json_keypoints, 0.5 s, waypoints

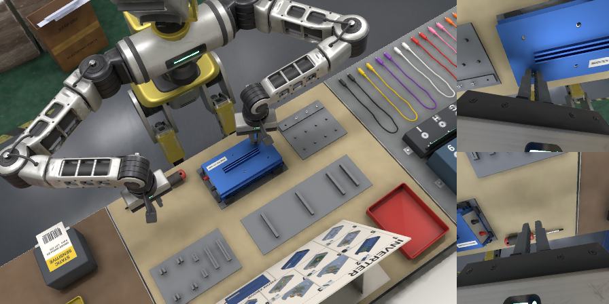R 368 -250 120, 0 0 -100, 5 -100 0, 11. L 312 89 73, 0 -1 -100, -38 -92 1, 8. Base. Camera 835 -209 1155, -43 17 -89, 48 87 -7
{"right": {"points": [367.7, -250.1, 240.2, 367.1, -234.5, 120.2, 368.6, -265.3, 120.1]}, "left": {"points": [312.5, 89.6, 192.8, 306.8, 75.7, 73.0, 317.4, 101.4, 72.7]}, "base": [0.0, 0.0, 0.000]}

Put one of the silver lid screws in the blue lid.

{"right": {"points": [368.1, -249.9, 240.8, 367.6, -234.3, 120.9, 369.1, -265.0, 120.8]}, "left": {"points": [312.4, 89.4, 192.8, 304.9, 81.3, 72.9, 319.2, 95.8, 72.8]}, "base": [0.0, 0.0, 0.001]}
